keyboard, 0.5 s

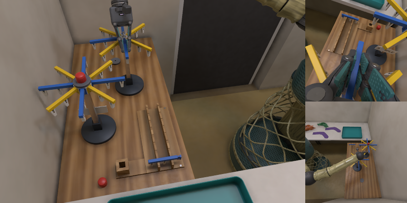R -105 482 687, 11 79 -61, -98 0 -18, 11. Base. Camera 1497, 0 76 65, 100 0 0

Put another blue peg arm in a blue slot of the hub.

> f3 w1 x11
